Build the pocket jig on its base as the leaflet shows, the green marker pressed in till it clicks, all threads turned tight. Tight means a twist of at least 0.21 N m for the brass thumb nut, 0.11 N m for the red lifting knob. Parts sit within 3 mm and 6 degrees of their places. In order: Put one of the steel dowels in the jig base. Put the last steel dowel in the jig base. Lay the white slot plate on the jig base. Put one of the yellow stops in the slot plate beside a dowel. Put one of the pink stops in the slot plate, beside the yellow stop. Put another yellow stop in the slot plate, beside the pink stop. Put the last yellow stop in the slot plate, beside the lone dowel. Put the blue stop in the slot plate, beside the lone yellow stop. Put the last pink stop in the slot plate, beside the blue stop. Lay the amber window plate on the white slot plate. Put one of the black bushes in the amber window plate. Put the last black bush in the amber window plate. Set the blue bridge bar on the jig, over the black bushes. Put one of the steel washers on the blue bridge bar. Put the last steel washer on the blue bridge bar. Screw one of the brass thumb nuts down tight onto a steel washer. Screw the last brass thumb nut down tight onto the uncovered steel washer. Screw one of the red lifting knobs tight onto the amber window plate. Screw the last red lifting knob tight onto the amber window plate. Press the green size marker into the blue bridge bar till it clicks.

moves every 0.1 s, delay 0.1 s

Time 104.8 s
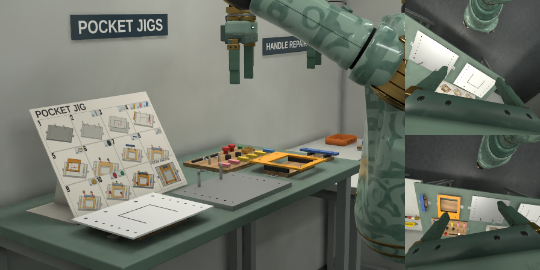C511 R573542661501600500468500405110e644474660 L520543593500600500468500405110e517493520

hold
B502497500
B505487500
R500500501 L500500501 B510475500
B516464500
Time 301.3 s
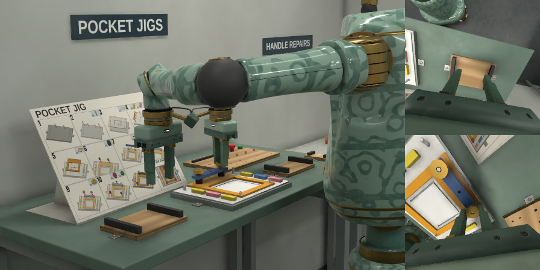C511 R511613682501600499460502592027e564547729 L473598587501600500437500423050e507536522

R501499498500560500500
R501499498500561500500
R501499498500561500500
R501499499500561501500
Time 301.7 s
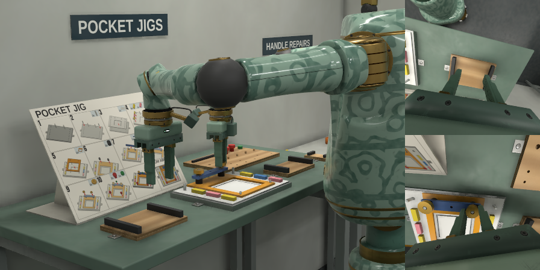C511 R511613682500600499547501588027e563544729 L473598587501600500437500423050e507536522

R501499499500560501500e497487500
R501499499500560500500
R501499499499560500500
R501499499500560501500
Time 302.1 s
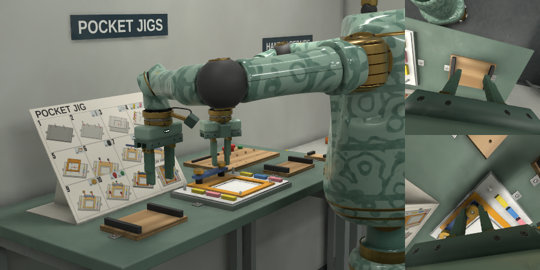C511 R511613681500600499598500519027e562539729 L473599587501600500437500423050e507537522

R501499499500560501500
R501499499500560501500
R501499499500560501500
R501499499500560501500e497486497
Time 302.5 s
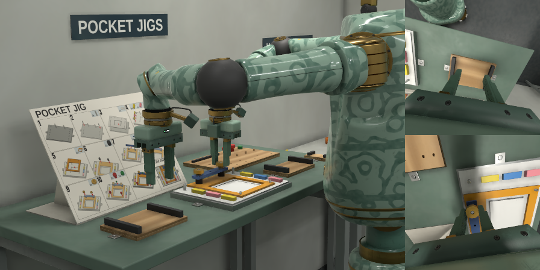C511 R511613681500600499576499435027e561535728 L473599587501600500437500423050e507537522

R501499500500560501500
R501499500500560500500
R501499500500560500500
R501499500500560500500
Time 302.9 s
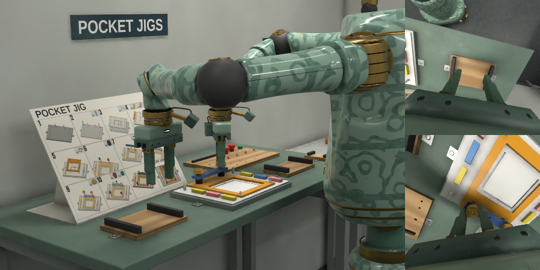C511 R511613681501600499497499400027e559530726 L473599587501600500437500423050e507536522

R501499499500560500500
R501499499500560500500e496484494
R501499499500560501500
R501499499500560501500
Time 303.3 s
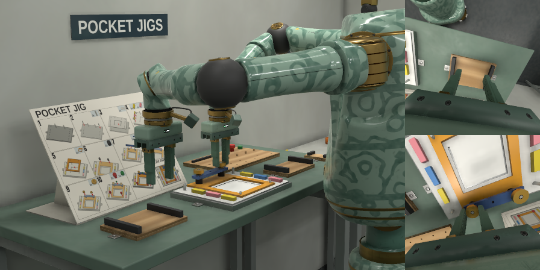C511 R511613681501600499420500440027e558524724 L473599587501600500437500423050e507537522

R501499500500556500500
R501499500500535500500
R501499500500513501500
hold
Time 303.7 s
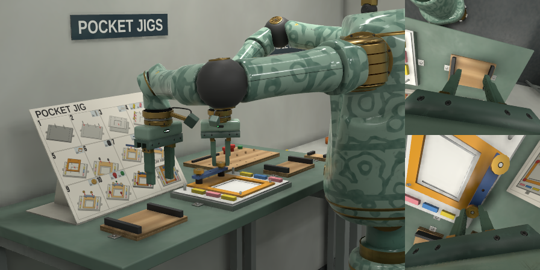C511 R511613681501600499400501501027e556520722 L473599587501600500437500423050e507537522

hold
R501499499500499500512
hold
hold
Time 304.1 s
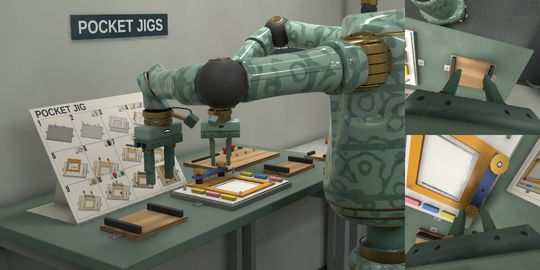C511 R511613681502600499400502501039e556520722 L473598587501600500437500423050e507537522

R500499501500500501500
R500499501500496501500
R500499500500475500500
R501500499500453500500
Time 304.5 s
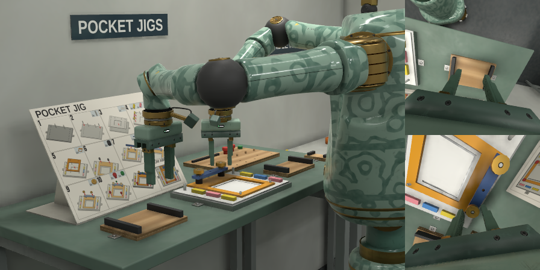C511 R511613681501600499400501494039e556520722 L473598587501600500437500423050e507537522

R501500500500442500500
R500500500500440500500
R500500500500440500500
R501500499500440500500
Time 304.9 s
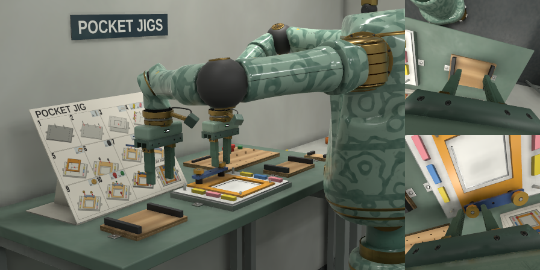C511 R511613681500600499439499421039e558525725 L473598587501600500437500423050e507537522

R501500499500441500500
R500500500500441500500
R500500500500440500500
R501500500500440500500
